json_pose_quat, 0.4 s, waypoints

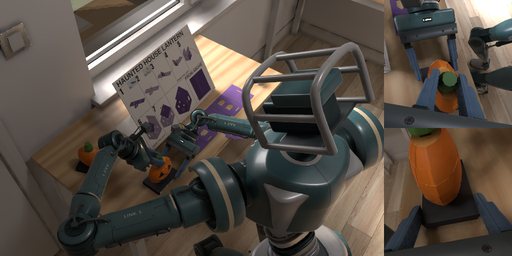R 366 218 20, -39 74 -54, 89 47 0, 75. L 346 257 123, 1 -64 -77, -100 -1 -1, 26. Base. Camera -356 464 1139, 59 -27 -76, -42 -91 1
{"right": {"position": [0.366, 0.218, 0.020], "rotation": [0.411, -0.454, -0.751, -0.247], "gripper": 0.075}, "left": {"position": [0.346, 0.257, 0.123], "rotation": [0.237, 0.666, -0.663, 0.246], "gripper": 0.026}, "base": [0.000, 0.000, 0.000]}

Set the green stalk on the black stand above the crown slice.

{"right": {"rotation": [0.411, -0.455, -0.750, -0.247], "gripper": 0.065}, "left": {"position": [0.346, 0.257, 0.122], "rotation": [0.236, 0.666, -0.664, 0.247], "gripper": 0.044}}
